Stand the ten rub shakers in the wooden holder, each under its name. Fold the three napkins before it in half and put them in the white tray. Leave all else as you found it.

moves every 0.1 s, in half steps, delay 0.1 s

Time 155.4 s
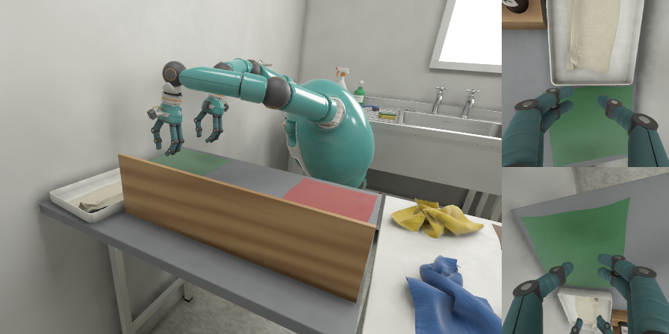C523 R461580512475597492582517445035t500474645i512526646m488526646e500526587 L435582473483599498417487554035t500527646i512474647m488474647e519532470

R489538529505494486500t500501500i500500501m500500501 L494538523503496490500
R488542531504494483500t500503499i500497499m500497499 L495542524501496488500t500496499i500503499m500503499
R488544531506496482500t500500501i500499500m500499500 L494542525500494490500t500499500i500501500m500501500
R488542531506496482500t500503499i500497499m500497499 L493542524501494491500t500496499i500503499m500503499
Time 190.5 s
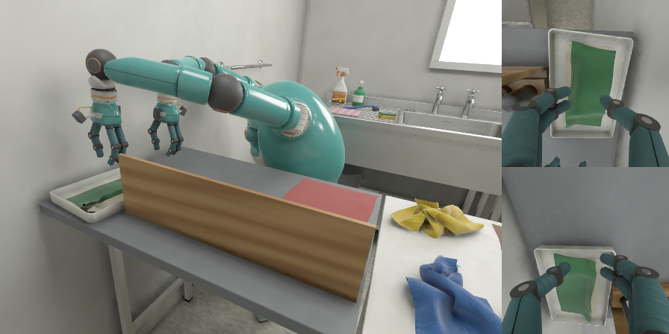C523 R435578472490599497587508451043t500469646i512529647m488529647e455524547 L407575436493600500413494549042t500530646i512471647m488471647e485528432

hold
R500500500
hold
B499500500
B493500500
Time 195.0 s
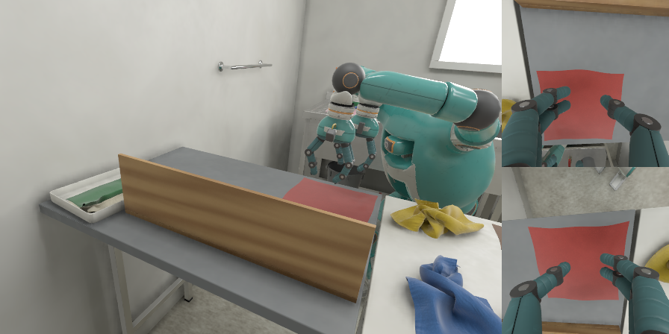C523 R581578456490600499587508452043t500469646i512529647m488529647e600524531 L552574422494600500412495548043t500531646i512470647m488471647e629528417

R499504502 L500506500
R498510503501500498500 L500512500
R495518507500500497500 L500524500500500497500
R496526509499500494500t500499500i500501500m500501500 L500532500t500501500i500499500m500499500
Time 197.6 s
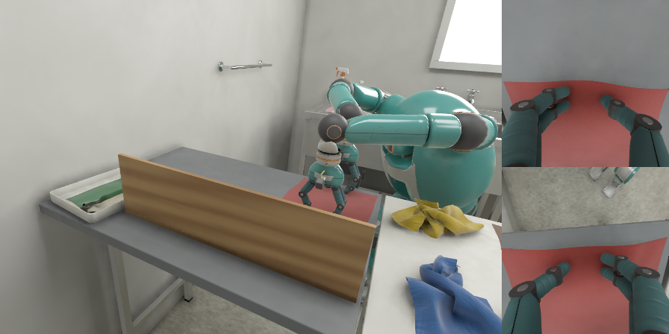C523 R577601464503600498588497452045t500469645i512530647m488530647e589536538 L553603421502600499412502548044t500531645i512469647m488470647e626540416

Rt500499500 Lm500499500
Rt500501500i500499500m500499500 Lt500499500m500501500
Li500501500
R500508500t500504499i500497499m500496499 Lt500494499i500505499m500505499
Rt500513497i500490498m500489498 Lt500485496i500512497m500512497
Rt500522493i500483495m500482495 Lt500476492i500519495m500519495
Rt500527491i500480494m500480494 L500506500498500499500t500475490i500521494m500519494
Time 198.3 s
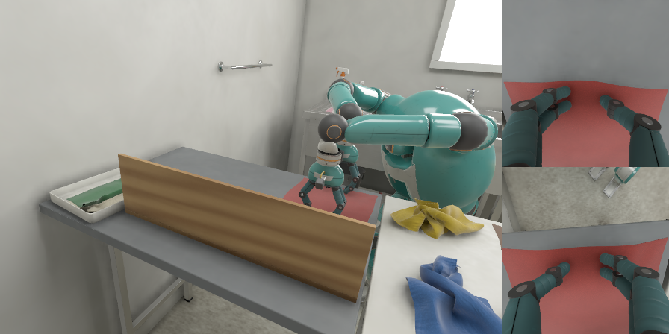C523 R577601464502600499588497452040t500470645i512527646m488527646e589536538 L553604421502600499412502548036t500527644i512472646m488474646e626540416

Rt500521492i500483495m500481494 Lt500483494i500517496m500514496
R499504502t500510498i500490499m500489498 Lt500515507i500491504m500490504
Rt500501502i500497501m500496501 Li500487506m500487506
Rt500496504i500501502m500501502 Lt500519508i500487505m500487505
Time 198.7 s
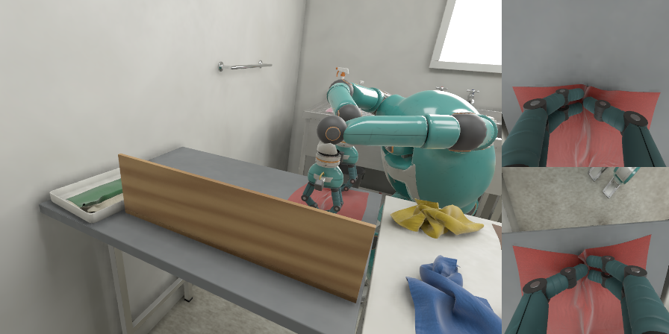C523 R577602464503600498588497452000t500495637i512509641m488509641e589537538 L553605421503600499412503548001t500507639i512489642m488489642e626541416

Rt500490505i500507503m500507503 L501504498501500498500t500510504i500493503m500493503
Rt500485506i500511504m500511503 Lt500507503
Rt500488505i500510504m500510504 Lt500503502i500500501m500501501
Rt500489505i500509504m500509504 L498510499498500499500t500495498i500506498m500506498
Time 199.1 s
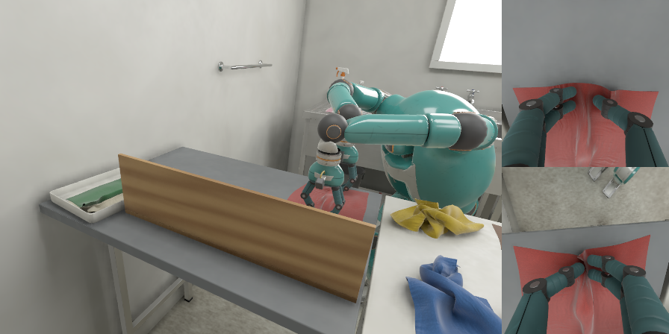C523 R577602464503600498588497452007t500489642i512512644m488512644e589536538 L553603421503600499412503548024t500520645i512479647m488478647e626540416

Rt500492503i500505502m500505502 Lt500486495i500513496m500513496
Rt500501501i500498500m500498500 L498510499500500497500t500477490i500519493m500520493
R498508499500500497500t500508497i500492497m500492497 Lt500478490i500517493m500518493
Rt500516493i500486495m500486495 Lt500485493i500513495m500514495
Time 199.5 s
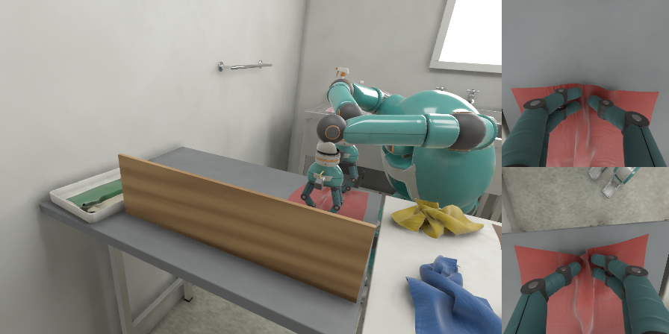C523 R577601464503600498588496452014t500485644i512516646m488517646e589536538 L553604421504600498412504548002t500508641i512490644m488488644e625541416

Rt500521490i500482493m500483493 Lt500488495i500511496
Rt500517492m500486495
R500504500i500487495 Lt500487493i500512495m500513495
Rt500515493m500487495 Lt500486492i500514494m500514494
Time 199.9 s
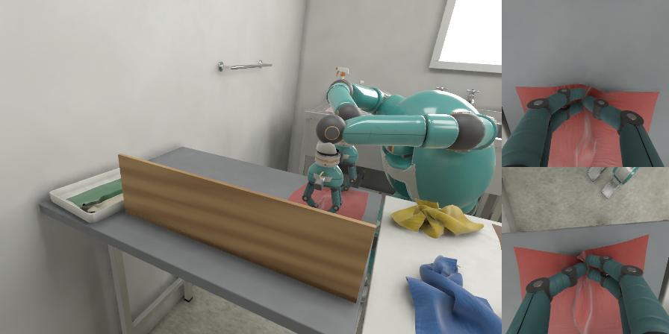C523 R577602464504600498588495452000t500494641i512508644m488509644e589537538 L553604421504600498412504548000t500505641i512491644m488490644e625541416

Rt500516492i500486494m500486494 L500504500t500485492
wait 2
L500504500498500499500m500515494
hold
Li500515494
hold
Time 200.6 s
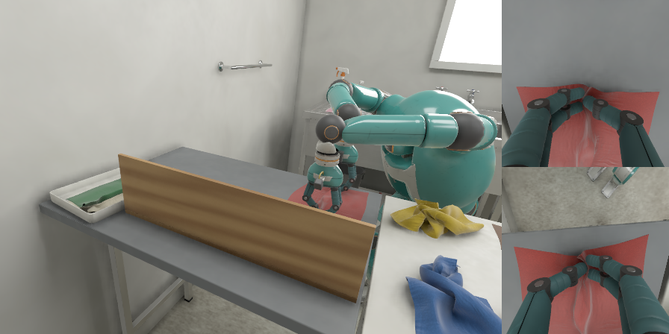C523 R577602464504600498588495452000t500494641i512508644m488509644e588537538 L553604421504600498412505548000t500506641i512491644m488491644e625540417

hold
R500502500 L498502499t500484491
R500498500 L498498499
R500490500t500516491 L500490500502500501500i500515493m500515493
R500484500i500485493m500485493 L500484500
R500478500500500503500 L500478500502500501500
R498476499 L500478500500500503500
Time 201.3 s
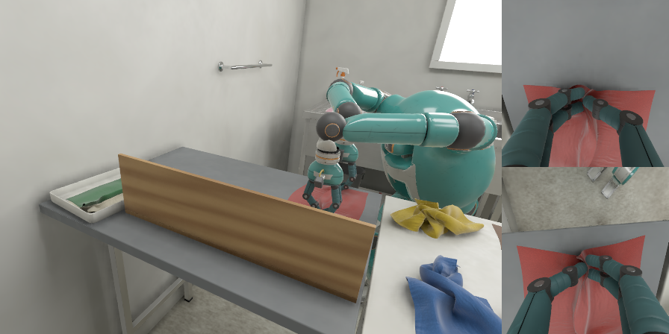C523 R577600464504600498588495452000t500494642i512508644m488509644e589536538 L553602421504600498412504548000t500505641i512491645m488492644e625540416

R498474499500500503500 L501476498500502503500
R500474500502500504500 L500472500500502503500
R500470500502502504500e512476494 L497470500502500504500
R501470498501502506500 L498470499501500506500
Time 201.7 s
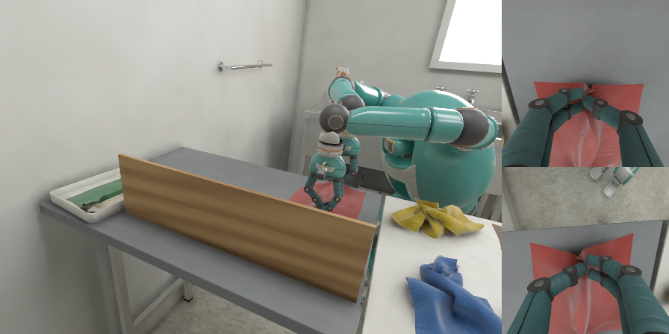C523 R577594464502600499588498452000t500494642i512508644m488509644e590533538 L553597421502600499413502549000t500505641i512491645m488492644e626537416

R497468498501502506500 L497468498501502506500
R494466498501502506500 L493466500501502506500
R490462497501502508500 L487462501501502508500
R485460497502502511500 L483460500499502512500
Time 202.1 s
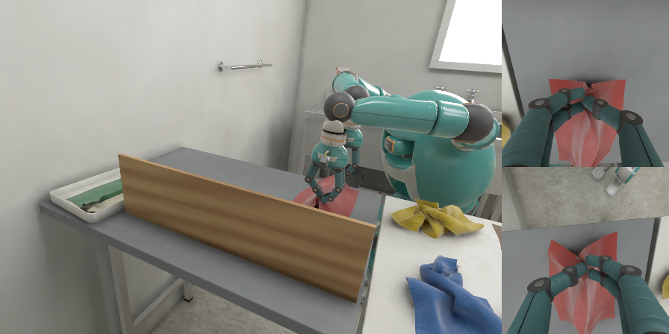C523 R576587464498600499587502451000t500494642i512508644m488509644e592528537 L552590421498600500413498549000t500505641i512491645m488492644e628535416

R482458497502502511500 L480458498499502512500e499476509
R480456498501502513500 L474456499499504512500e496480512
R478458497501504513500 L473456500500504514500e494486508
R476458495501504513500 L474460499500504514500
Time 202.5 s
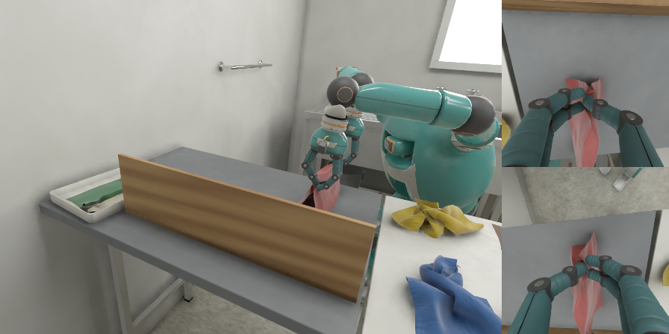C523 R573578463489599501586510449000t500494642i512508644m488509644e596524535 L547580421489599500415491551000t500505641i512491645m488492644e628531417

R476462495501504513500 L473462496498504513500
R478464497499502512500 L474464499499504512500
R480470498500502510500 L477468501499502512500
R485474497501502508500 L480474500499502509500i500515493
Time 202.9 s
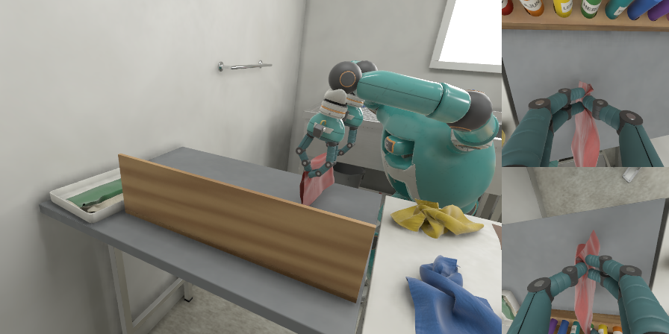C523 R567569462480598501583517447000t500494642i512508644m488509644e600522533 L541572421479598500418483554000t500505641i512491645m488492644e626528419

R491482496501502506500 L486482500500502507500
R493488500500502503500 L491490499
L496496499
hold
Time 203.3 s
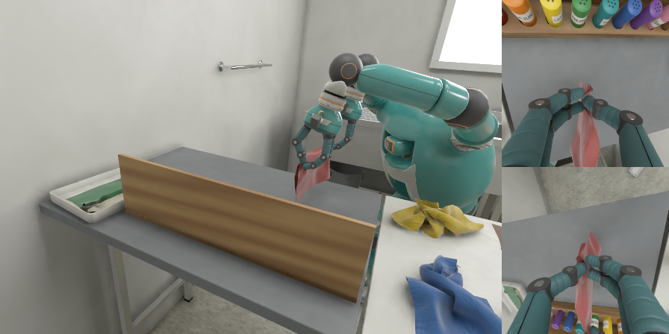C523 R565565462476597502581521446000t500494642i512508644m488509644e602522530 L537567420474597500419479555000t500505641i512491644m488492644e626527421

hold
hold
R498500499
hold
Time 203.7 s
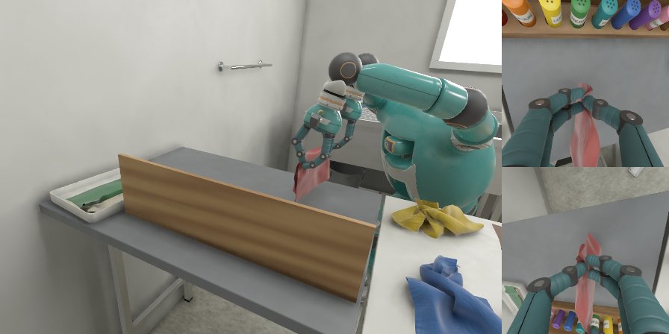C523 R565565462476597502581521446000t500494642i512508644m488509644e603522530 L537567421474597500419479555000t500505641i512491644m488492644e625527421

hold
hold
hold
hold
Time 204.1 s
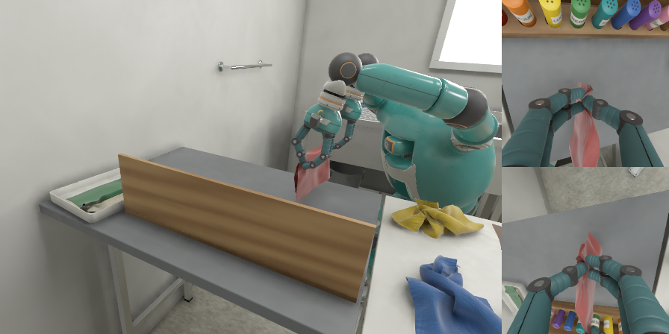C523 R564565462476597502581521446000t500494642i512508644m488509644e603522530 L537567421474597500419479555000t500505641i512491644m488492644e625527421

hold
hold
hold
hold
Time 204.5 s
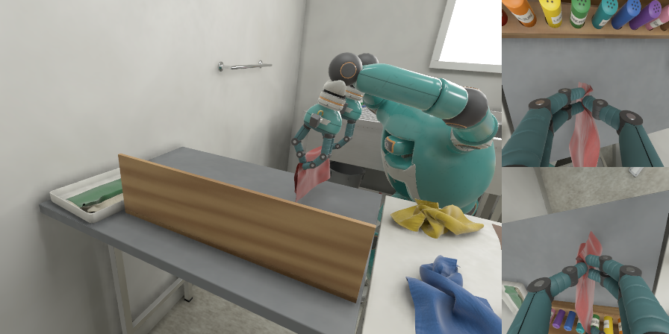C523 R564565462476597502581521446000t500494642i512508644m488509644e603522530 L537567421474597500419479555000t500505641i512491644m488492644e625527421

hold
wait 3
B503497500
B509493500
B516489500
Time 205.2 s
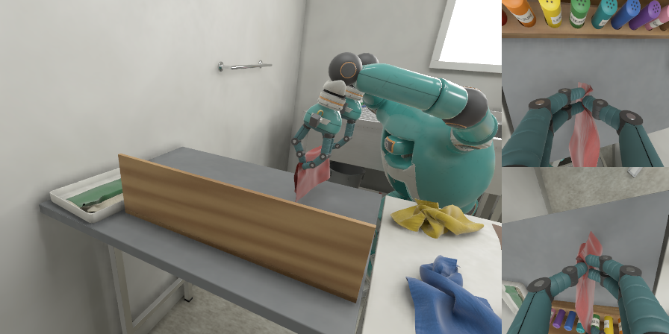C523 R564565462476597502581521446000t500494642i512508644m488509644e602522530 L537567421474597500419478555000t500505641i512491644m488492644e625527421

R496502502500500500500 B522484499
B528480499
B533476500
B538473500
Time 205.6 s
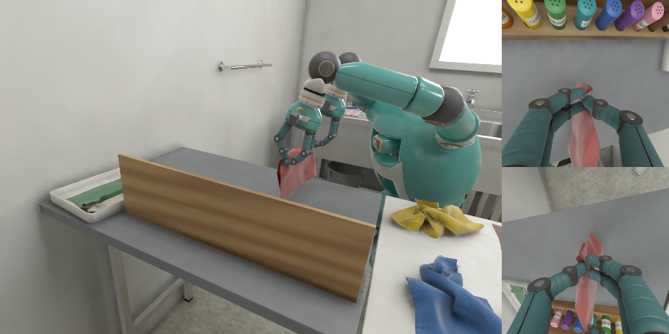C523 R552565467476597502581522446000t500494642i512508644m488509644e592522534 L524567426474597500419478555000t500505641i512491644m488492644e614527425

B542470499
B545467499
B548465499
R499500502 B550464499
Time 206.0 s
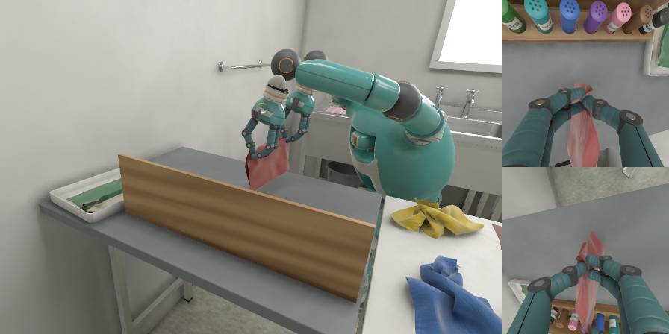C523 R530565476476597502581522446000t500494642i512508644m488509644e571522543 L502567435474597500419479555000t500505641i512491644m488492644e594527433

B551463499
B551463499
B551463499
B550464499
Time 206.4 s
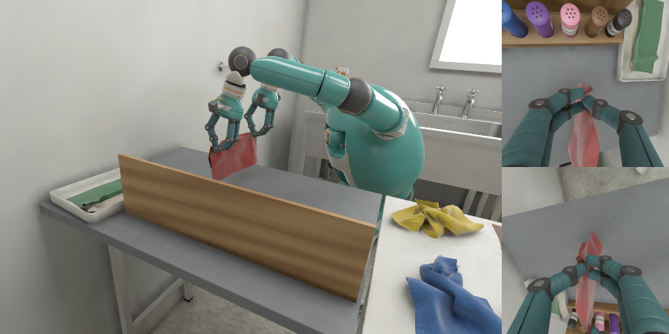C523 R504565486476597502581521445000t500494642i512508644m488509644e546522553 L476567445474597500420479555000t500505641i512491644m488492644e568527444

B548465499
B545467499
B542470499
B537473499
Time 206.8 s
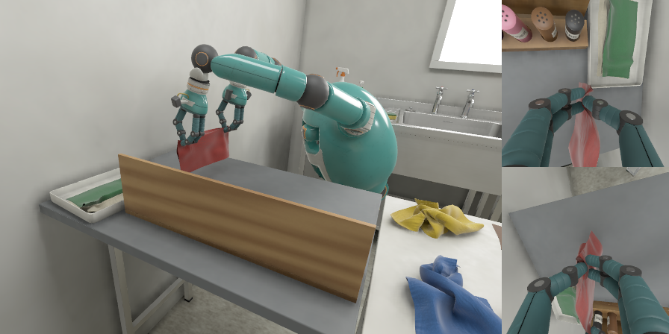C523 R480565496476597502581521445000t500494642i512508644m488509644e521522563 L452567456474597500420479556000t500505641i512491644m488492644e543527454

B532476500
B527480500
B522485500
B516489499
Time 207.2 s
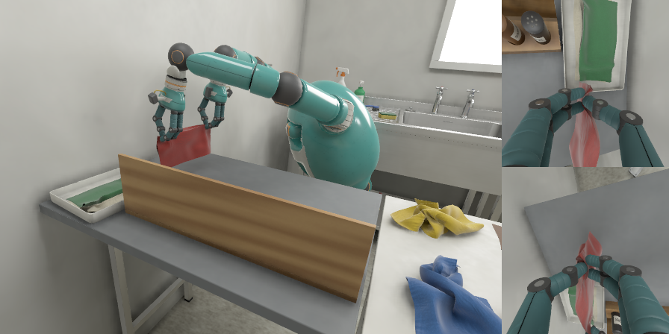C523 R464565503476597502581521445000t500494642i512508644m488509644e505522570 L436567462474597500420479556000t500505641i512491644m488492644e526527461

B509494500
B504498500
B509503500
B522508500
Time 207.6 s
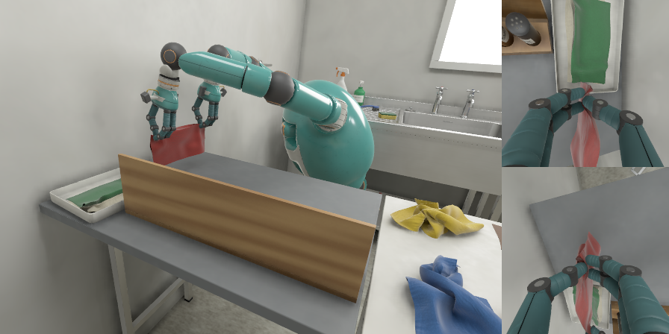C523 R460565504476597502581521445000t500494642i512508644m488509644e499522572 L432567463474597500420479556000t500505641i512491644m488492644e521527463

B536512500
B547515500
B554517501
B557518501
